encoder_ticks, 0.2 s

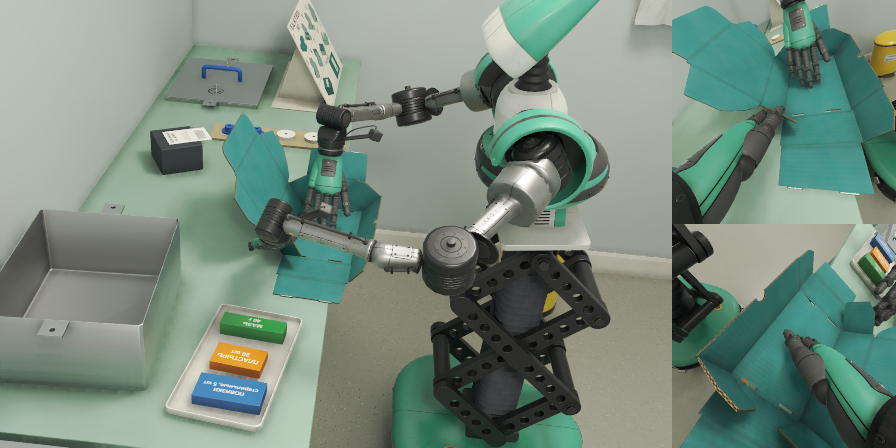R joints 62 29 -60 100 66 -94 -30, 450 -69 856, 0 -42 -91, 2 91 -42, 29, tips 56 104 74, 27 141 100, 4 155 100, -18 145 97, -40 123 85. L joints 65 53 -58 78 104 -77 -47, 518 248 865, -24 -4 -97, -38 92 6, 28, tips 56 -104 74, 26 -141 99, 5 -153 102, -18 -145 97, -40 -123 85. Torso joints 236. Base. Camera 387 1567 1814, 3 -85 -53, -99 -7 7
2751,2381,1370,3184,2803,982,1709,29,56,104,74,27,141,100,4,155,100,-18,145,97,-40,123,85,2787,2655,1390,2939,3235,1167,1512,28,56,-104,74,26,-141,99,5,-153,102,-18,-145,97,-40,-123,85,236,0,0,2048

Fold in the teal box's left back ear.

2759,2368,1351,3167,2792,961,1714,26,56,104,74,27,143,97,5,146,110,-18,145,97,-40,123,84,2828,2645,1363,2987,3189,1129,1669,29,56,-104,74,28,-144,96,5,-154,102,-18,-145,97,-41,-123,85,236,0,0,2048
